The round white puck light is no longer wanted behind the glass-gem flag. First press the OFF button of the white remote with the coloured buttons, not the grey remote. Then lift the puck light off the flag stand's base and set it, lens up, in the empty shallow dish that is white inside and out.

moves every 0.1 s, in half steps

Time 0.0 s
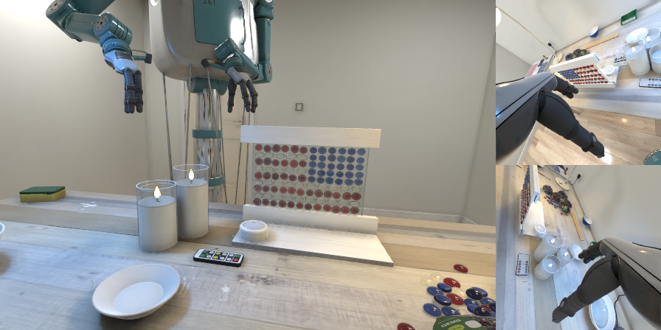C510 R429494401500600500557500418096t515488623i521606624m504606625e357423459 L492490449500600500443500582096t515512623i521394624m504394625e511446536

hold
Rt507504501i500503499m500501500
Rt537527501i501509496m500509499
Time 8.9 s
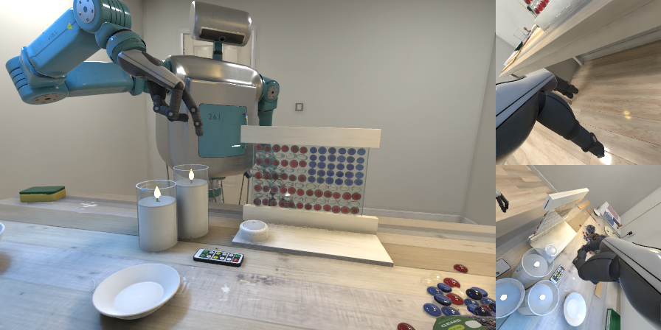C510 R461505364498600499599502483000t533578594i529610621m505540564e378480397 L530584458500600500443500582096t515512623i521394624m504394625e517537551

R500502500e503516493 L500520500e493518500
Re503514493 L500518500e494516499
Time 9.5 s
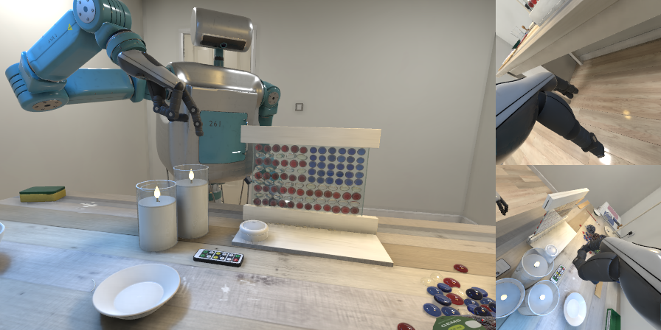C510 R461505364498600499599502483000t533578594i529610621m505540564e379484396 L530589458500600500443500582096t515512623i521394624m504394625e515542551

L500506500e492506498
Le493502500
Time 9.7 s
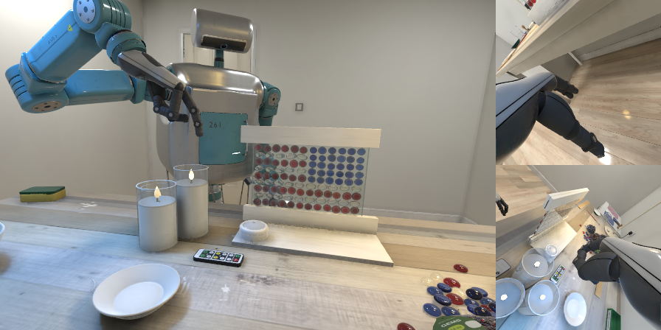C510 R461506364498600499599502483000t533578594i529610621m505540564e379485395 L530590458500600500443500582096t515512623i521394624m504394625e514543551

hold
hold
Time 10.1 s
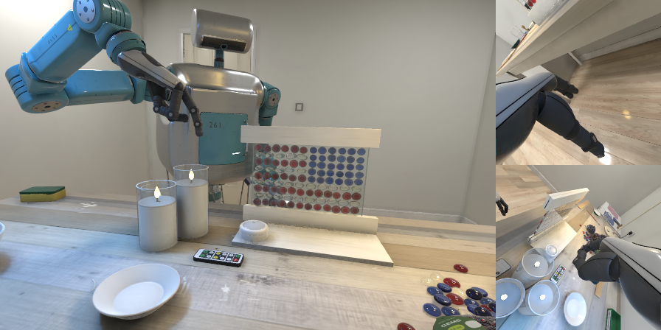C510 R461506364498600499599502483000t533578594i529610621m505540564e379485395 L530590458500600500443500582096t515512623i521394624m504394625e513543551

R529530471500472500500
R543548460500466500500
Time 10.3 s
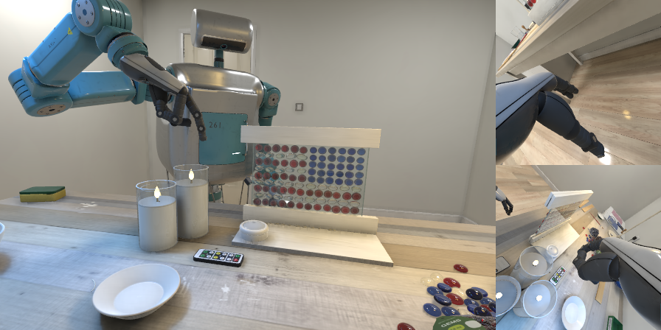C510 R464508362498600499600502493000t533578594i529610621m505540564e384487393 L530590458500600500443500582096t515512623i521394624m504394625e513543551

R547562455499466503500
R547572452498466501500
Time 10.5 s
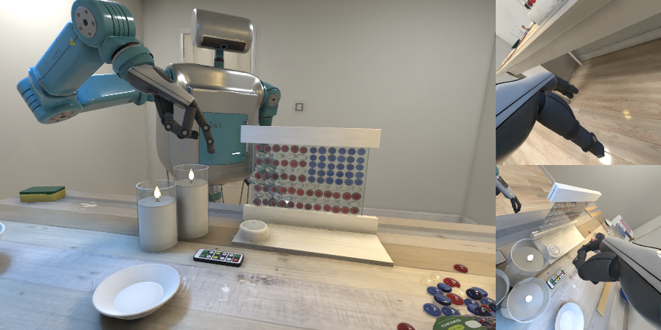C510 R469515357498600499600502506000t533578594i529610621m505540564e391491390 L530590458500600500443500582096t515512623i521394624m504394625e513543551

R545578451498468501500
R540582452498472501500
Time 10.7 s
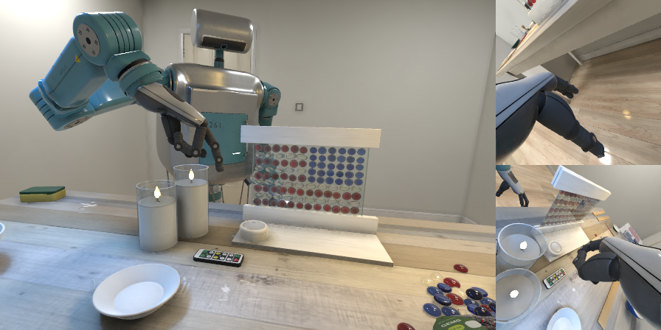C510 R474523352498600499598502518000t533578594i529610621m506540564e400494388 L530590458500600500443500582096t515512623i521394624m504394625e513543551

R537582454498474501500
R531578460498476501500
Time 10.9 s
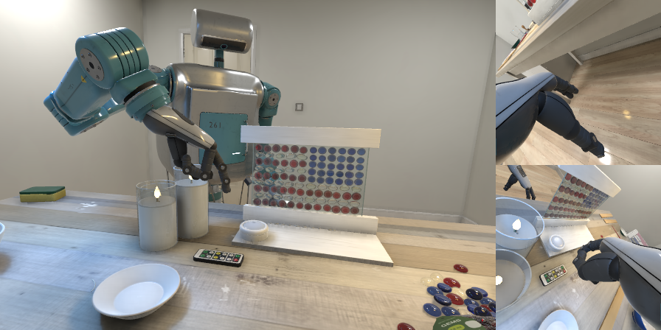C510 R478532347498600499596503527000t533578594i529610621m505540564e409497387 L530590458500600500443500582096t515512623i521394624m504394625e513543551

R527572465497478499500
R521564470497482499500
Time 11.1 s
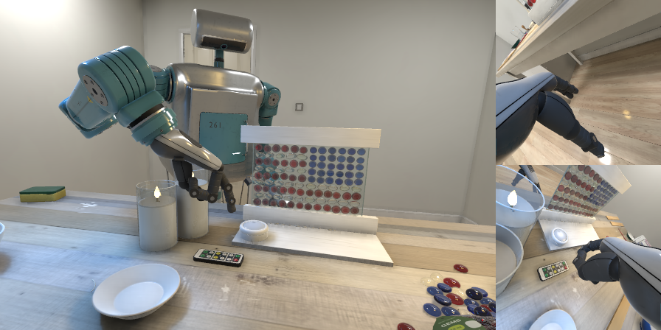C510 R480538344498600499594503534000t533578594i529610621m505540564e417497386 L530590458500600500443500582096t515512623i521394624m504394625e513543551

R515552476498486501500
R508530487498492501500
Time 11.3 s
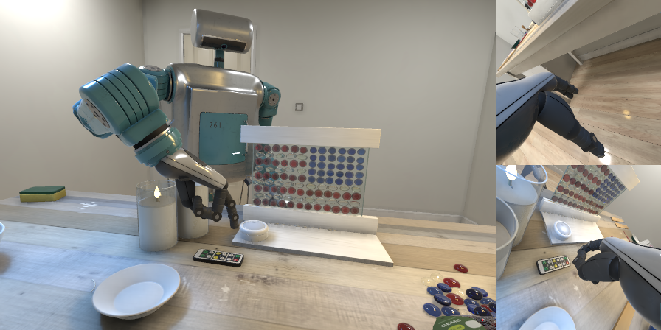C510 R483545340498600498591503541000t533578594i529610621m506540564e424497386 L530590458500600500443500582096t515512623i521394624m504394625e513543551

R504510495
hold
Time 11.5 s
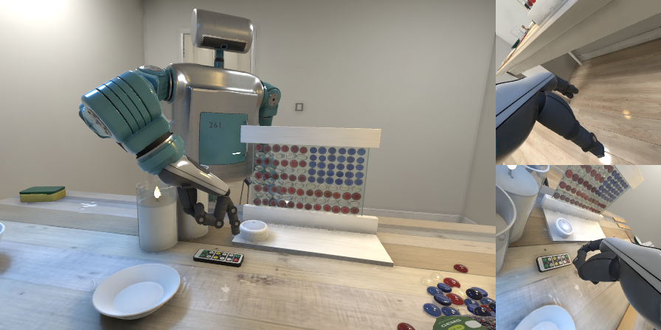C510 R483547340498600498591503542000t533578594i529610621m505540564e425497386 L530590458500600500443500582096t515512623i521394624m504394625e514543551

R500500500498500501500
R500500500
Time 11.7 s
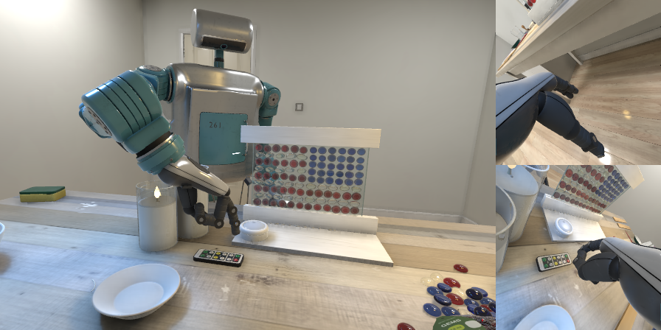C510 R483547340498600497591503542000t533578594i529610621m505540564e425497386 L530590458500600500443500582096t515512623i521394624m504394625e514543551

hold
R500510500
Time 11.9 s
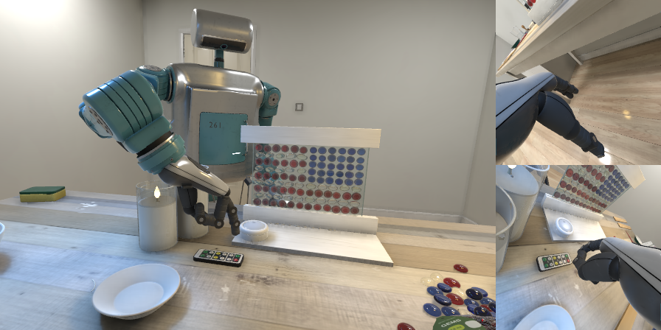C510 R483547340497600497591504542000t533578594i529610621m505540564e425497386 L530590458500600500443500582096t515512623i521394624m504394625e514543551

R502530499
R503544501
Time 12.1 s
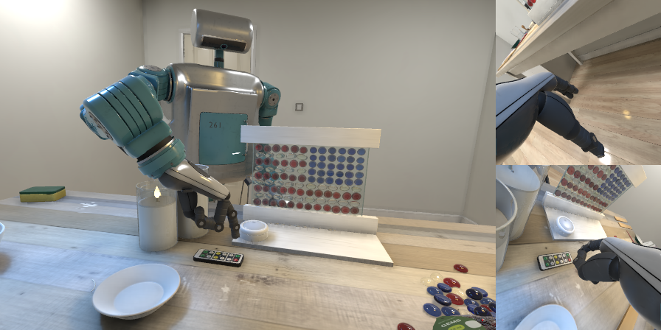C510 R483549340497600497591504542000t533578594i529610621m506540564e426497387 L530590458500600500443500582096t515512623i521394624m504394625e514543551

R503544501
R502536499
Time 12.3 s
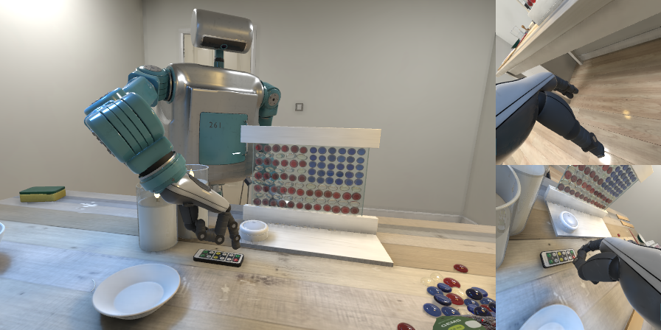C510 R483553340497600497591504542000t533578594i529610621m505540564e428499387 L530590458500600500443500582096t515512623i521394624m504394625e514543551

R502524499
R500516500
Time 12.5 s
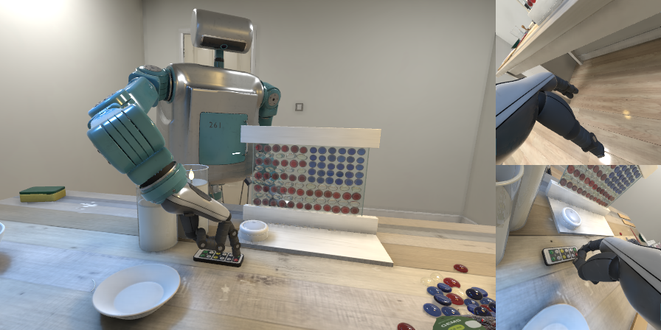C510 R484557340497600497591504542000t533578594i529610621m506540564e429499388 L530590458500600500443500582096t515512623i521394624m504394625e514543551

R500512500
R500510500
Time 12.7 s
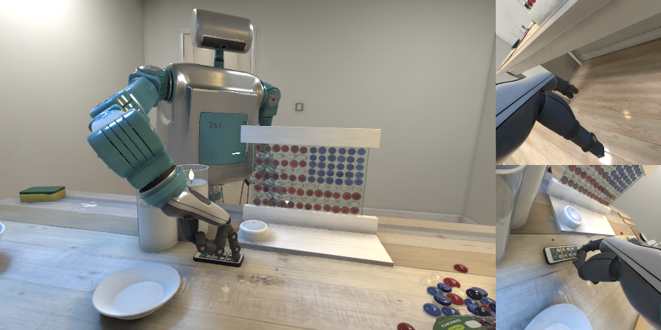C510 R483558340497600497591504542000t533578594i529610621m505540564e430500388 L530590458500600500443500582096t515512623i521394624m504394625e514543551

R500510500
hold
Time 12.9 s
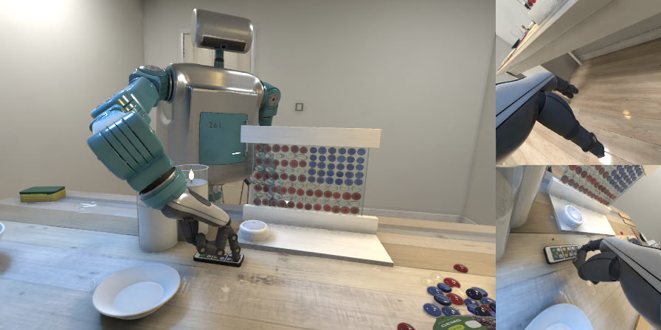C510 R483559340498600497591503542000t533578594i529610621m506540564e430500388 L530590458500600500443500582096t515512623i521394624m504394625e514543551

R500508500
hold
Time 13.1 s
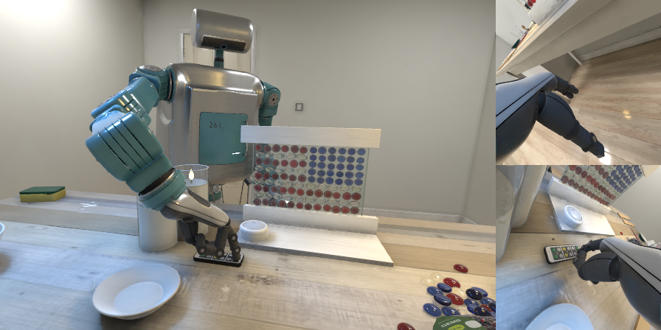C510 R483559340498600497591503542000t533578594i529610621m505540564e430500388 L530590458500600500443500582096t515512623i521394624m504394625e514543551

Ri500499501
hold
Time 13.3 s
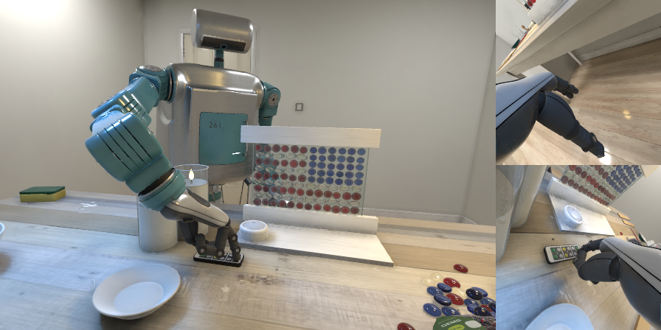C510 R484559340499600497591502542000t533578594i529611621m505540564e430500388 L530590458500600500443500582096t515512623i521394624m504394625e514543551

hold
hold
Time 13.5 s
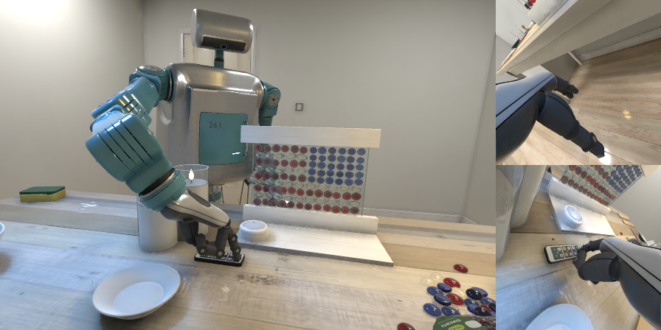C510 R484559340499600497591502542000t533578594i529611621m506540564e430500388 L530590458500600500443500582096t515512623i521394624m504394625e514543551

R500490500
R501474502499502503500
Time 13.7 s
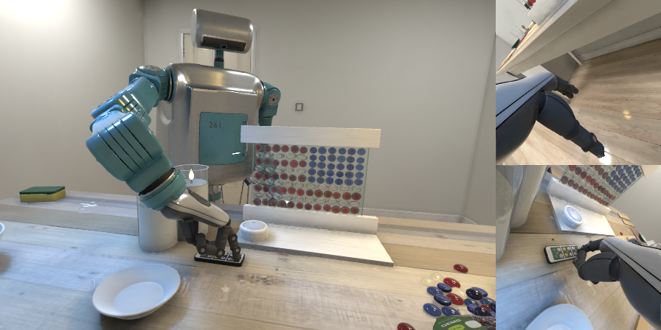C510 R484558340498600497591503542000t533578594i529611621m505540564e430500388 L530590458500600500443500582096t515512623i521394624m504394625e514543551

R513458516499514503500
R526452536499528503500e432516502
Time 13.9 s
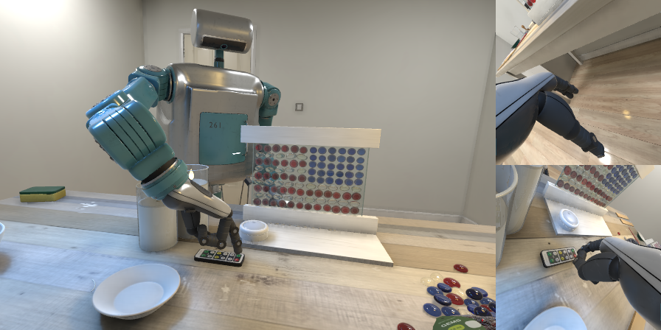C510 R485554341497600497592504538000t533578594i529610622m506540564e426500388 L530590458500600500443500582096t515512623i521394624m504394625e514543551

R538456554501534502500
R545466564502536499500
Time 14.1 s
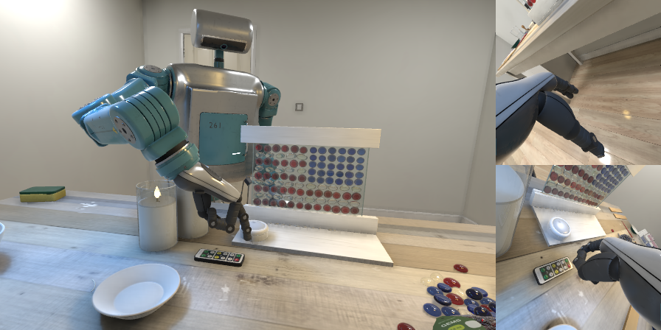C510 R487550345496600497595505529000t533578594i529610622m506540564e419502388 L530590458500600500443500582096t515512623i521394624m504394625e514543551

R549474571502538499500
R549478573502538499500
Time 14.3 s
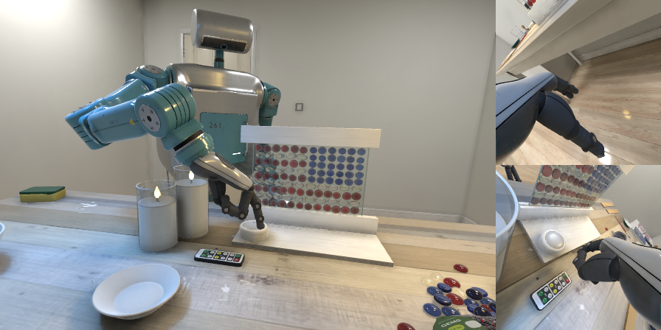C510 R494546354496600498599505513000t533578594i529610622m505540564e415504389 L530590458500600500443500582096t515512623i521394624m504394625e514543551

R549480573503536501500
R546484573503530501500
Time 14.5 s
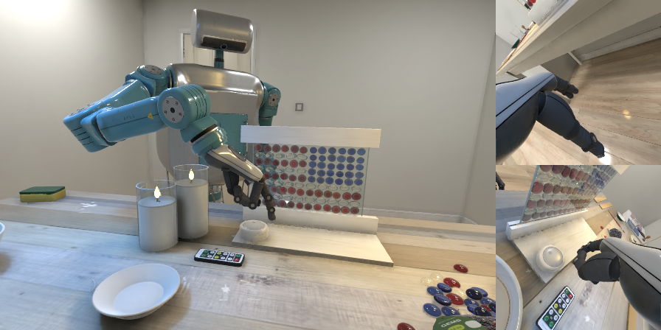C510 R499544361495600499600505499000t533578594i529610622m506540564e414505390 L530590458500600500443500582096t515512623i521394624m504394625e514543551

R537488567502518499500
R526492557502508499500
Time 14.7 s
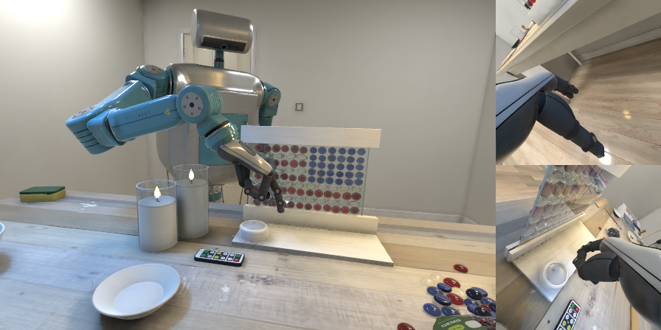C510 R503543369495600500600505492000t533578594i529610622m506540564e414507391 L530590458500600500443500582096t515512623i521394624m504394625e514543551

R515498533
R505500511
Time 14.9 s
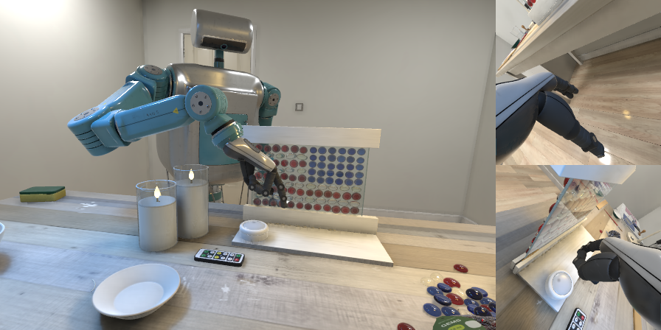C510 R505542373495600500599505491000t533578594i529610622m506540564e415508391 L530590458500600500443500582096t515512623i521394624m504394625e514543551

hold
hold
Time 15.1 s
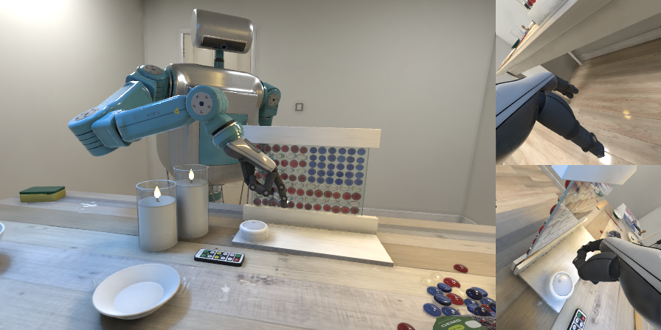C510 R505542373495600500599505491000t533578594i529610622m506540564e415508391 L530590458500600500443500582096t515512623i521394624m504394625e514543551

Rt500498503m500500501
R500500500t499484516i498499501m500498512
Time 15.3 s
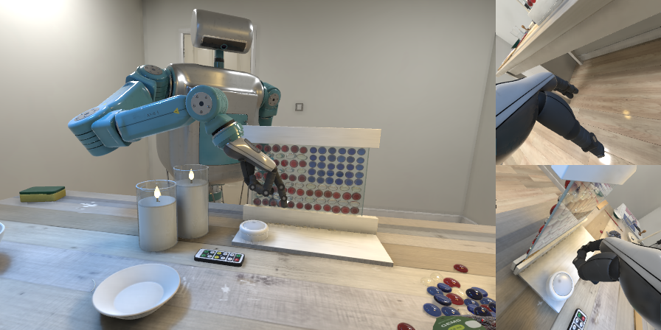C510 R505542373495600500599505491000t533578595i529610622m505540564e415508391 L530590458500600500443500582096t515512623i521394624m504394625e514543551

Rt493453531i495498502m499510541
Rt487427527i493497502m499541556
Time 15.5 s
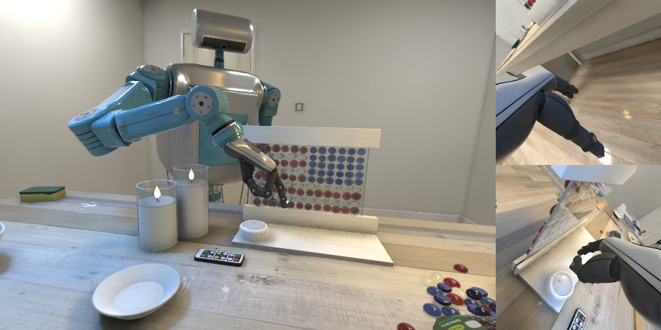C510 R505542373495600500599505491000t532562611i527609623m506538580e415508391 L530590458500600500443500582096t515512623i521394624m504394625e514543551

Rt486429513i494496502m498565546
Rt488452499i497497501m499555520
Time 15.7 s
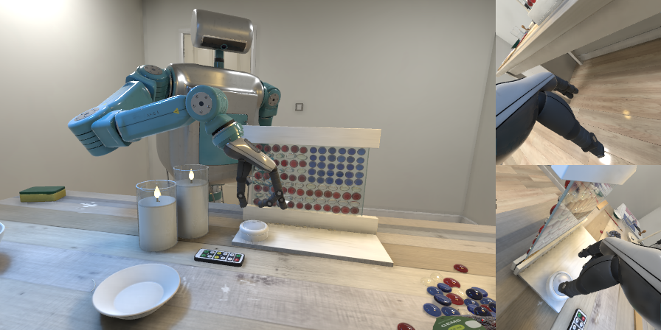C510 R505542373495600500599505491046t524523627i523608624m504561616e415508391 L530590458500600500443500582096t515512623i521394624m504394625e514543551

Rt493476495m500528503
Rt497490497m500511499
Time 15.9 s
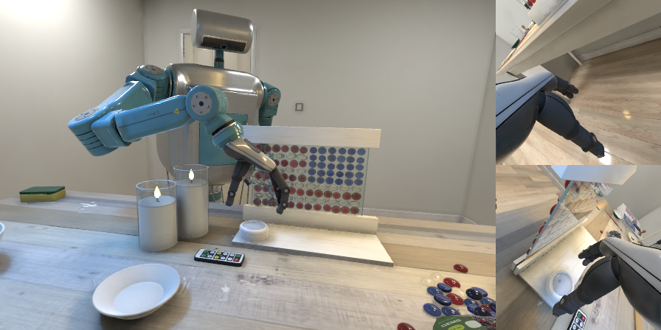C510 R504542373495600500599505491094t517494625i521606624m504600626e415508391 L530590458500600500443500582096t515512623i521394624m504394625e514543551

Rt499496499
R500502500t500505501i500495501m500499500
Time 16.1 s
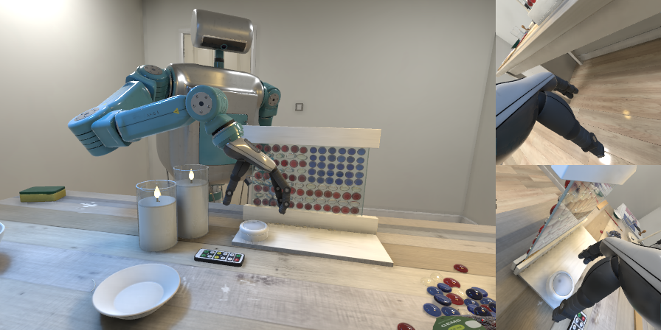C510 R505542373495600500599505491096t515488623i521605624m504605625e415508391 L530590458500600500443500582096t515512623i521394624m504394625e514543551

R500518500t500510502i500489501m500491500
R500538500t500509501i500493501m500488500
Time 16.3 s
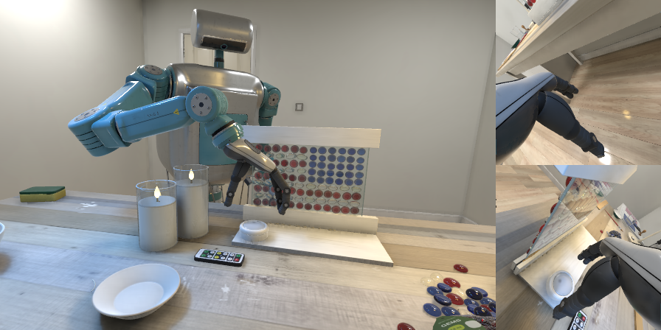C510 R505544373495600500599505491093t516493624i521599625m504602626e415508391 L530590458500600500443500582096t515512623i521394624m504394625e514543551

R500548500t500506500i500495500m500490500
R500546500t500504500i500496500m500495500
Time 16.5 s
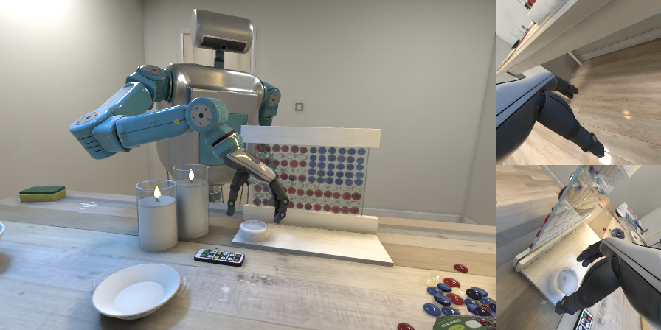C510 R504549373495600500599505491082t516498624i521596626m504594625e415510392 L530590458500600500443500582096t515512623i521394624m504394625e514543551

R501538502t500501500i500499500m501500500
R501528502t500507501i500496501m500498500
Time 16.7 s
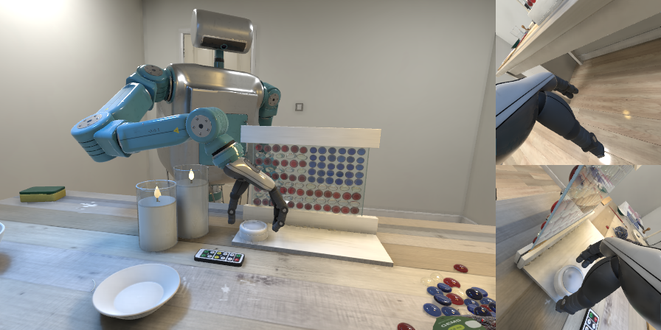C510 R505553373495600501599505491079t516500624i521594626m504593625e415512393 L530590458500600500443500582096t515512623i521394624m504394625e514543551

R498516501t500501500i500499500m500499500
Rt500507500i500496500m500497500
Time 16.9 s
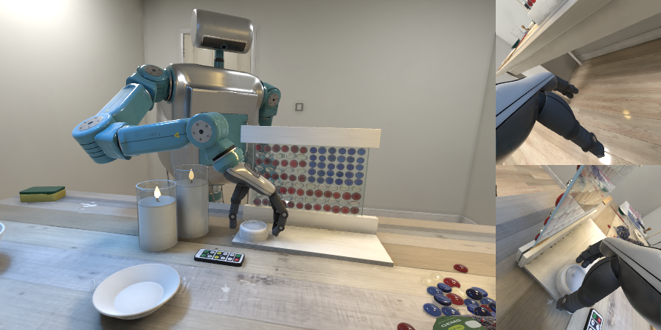C510 R505555373495600501599505491074t516503625i521592626m504592625e415512394 L530590458500600500443500582096t515512623i521394624m504394625e514543551

Rt500511500i500493500m500496500
Rt499499500i500501500m500499500
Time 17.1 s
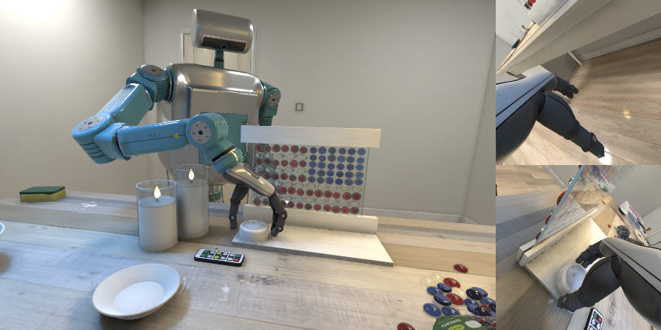C510 R504555373495600500599505491071t516505625i521591626m504591625e414512394 L530590458500600500443500582096t515512623i521394624m504394625e514543551

Rt499501500i500498500m500495500
Rt500501500i500493500m500495500
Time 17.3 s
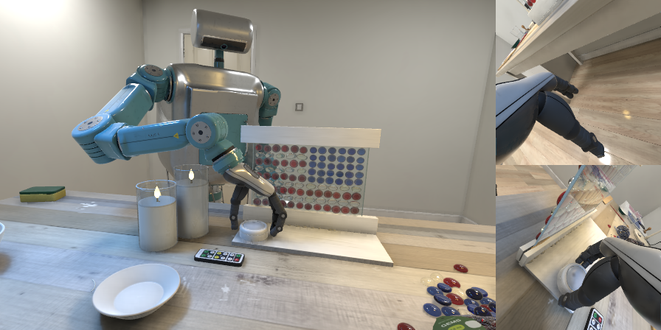C510 R504555373495600500599505491068t515506625i521590626m504589626e414512394 L530590458500600500443500582096t515512623i521394624m504394625e514543551

Rt500508500
Rt500502500i500497500m500495500
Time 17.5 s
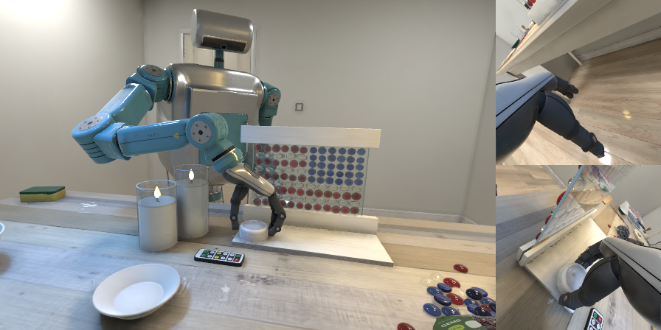C510 R504555373495600500599505491060t515510625i521583626m504585626e414512394 L530590458500600500443500582096t515512623i521394624m504394625e514543551

Rt500502500i500497500m500495500
Rt500499499i500499499m500500499
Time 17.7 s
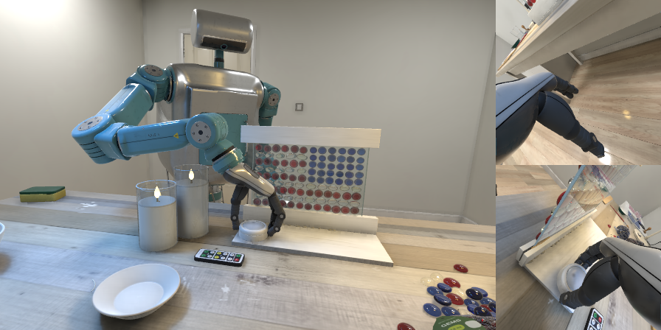C510 R504555373495600500599505491058t515510625i521583626m504583626e414512394 L530590458500600500443500582096t515512623i521394624m504394625e514543551

Rt500507499i500495499m500499499
Rt501513499i500493499m500498499
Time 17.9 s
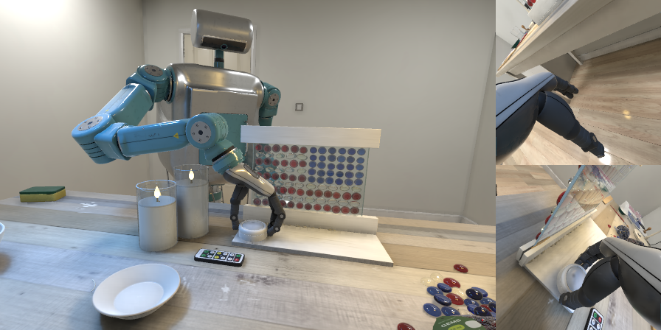C510 R504555373495600500599505491058t515509625i521582625m504583625e414512394 L530590458500600500443500582096t515512623i521394624m504394625e514543551

Rt501515499i500492500m500496500
Rt501516498i500489499m500492499
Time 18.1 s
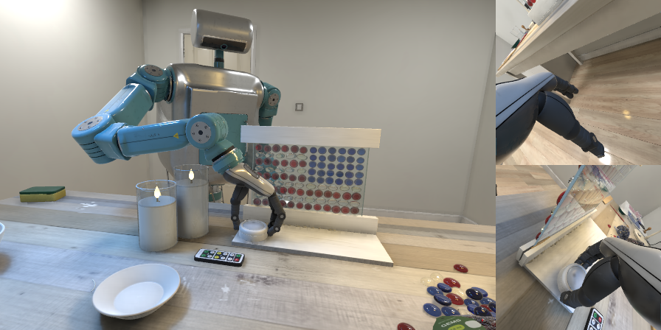C510 R504555373495600500599505491055t515513624i521581625m504583625e414512394 L530590458500600500443500582096t515512623i521394624m504394625e514543551

R502492499i500488499
R502484499m500492499
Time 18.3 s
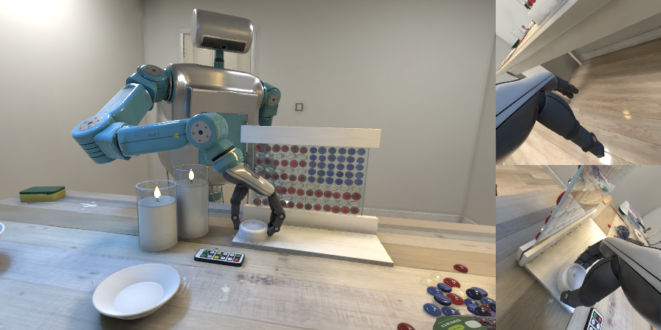C510 R504555373495600500599505491054t515513624i522580626m504582625e414512394 L530590458500600500443500582096t515512623i521394624m504394625e514543551

R500472500
R498460501
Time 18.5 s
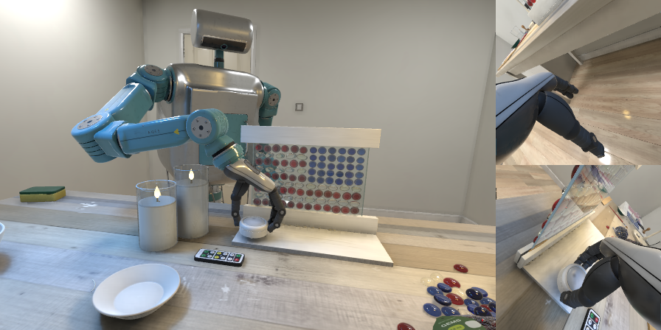C510 R504552373495600500599505491054t515512624i522580626m504582625e414511393 L530590458500600500443500582096t515512623i521394624m504394625e514543551

R500456500
R500458500
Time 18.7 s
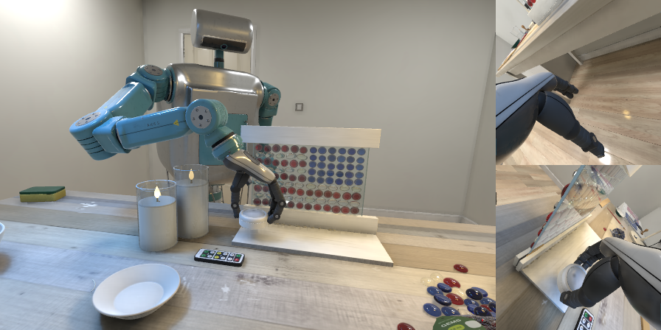C510 R504547373495600500599505491054t515512624i522580626m504582625e415510392 L530590458500600500443500582096t515512623i521394624m504394625e514543551

R501472502
hold
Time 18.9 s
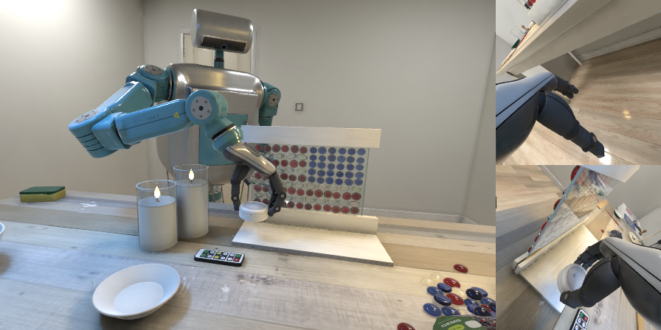C510 R504544373496600500599504491054t515512624i522580626m504582625e415508392 L530590458500600500443500582096t515512623i521394624m504394625e514543551

hold
hold
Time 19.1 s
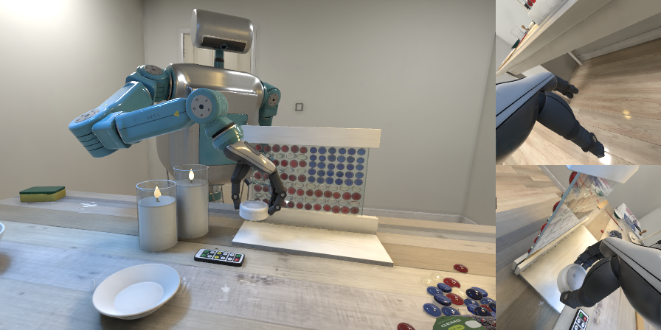C510 R505544373495600500599505491054t515512624i522580626m504582625e415508392 L530590458500600500443500582096t515512623i521394624m504394625e514543551

R485500481500502500500
R469498461500504500500
